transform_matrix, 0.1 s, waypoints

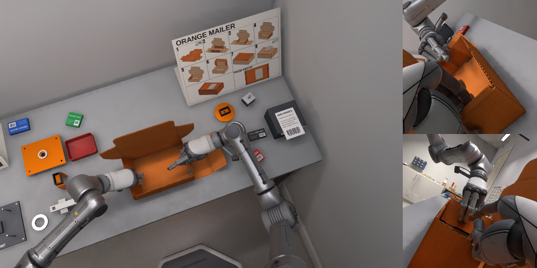R 553 -144 820, -10 60 -80, 10 80 59, 0, tips 27 85 101, 31 119 131, 6 44 69, -11 41 63. L 553 59 825, 18 -12 -98, 4 99 -11, 19, tips 15 -31 133, 25 -67 135, 7 -66 134, -11 -45 66. Base. Camera 241 -100 2099, 30 -11 -95, -34 -94 0
right matrix: -0.990 0.099 -0.097 0.553 0.022 0.803 0.596 -0.144 0.137 0.588 -0.797 0.820; gripper: 0.000; thumb: 0.027 0.085 0.101; index: 0.031 0.119 0.131; middle: 0.006 0.044 0.069; ring: -0.011 0.041 0.063
left matrix: -0.984 0.036 0.177 0.553 0.016 0.993 -0.117 0.059 -0.180 -0.112 -0.977 0.825; gripper: 0.019; thumb: 0.015 -0.031 0.133; index: 0.025 -0.067 0.135; middle: 0.007 -0.066 0.134; ring: -0.011 -0.045 0.066
base: 0.000 0.000 0.000

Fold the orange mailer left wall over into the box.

right matrix: -0.988 0.109 -0.110 0.552 0.021 0.797 0.604 -0.143 0.153 0.594 -0.790 0.812; thumb: 0.026 0.081 0.106; index: 0.031 0.119 0.132; middle: 0.006 0.043 0.069; ring: -0.011 0.041 0.065
left matrix: -0.979 0.048 0.199 0.552 0.022 0.992 -0.127 0.061 -0.203 -0.120 -0.972 0.819; gripper: 0.001; thumb: 0.015 -0.049 0.128; index: 0.023 -0.055 0.132; middle: 0.006 -0.057 0.131; ring: -0.011 -0.045 0.065
base: 0.000 0.001 0.000
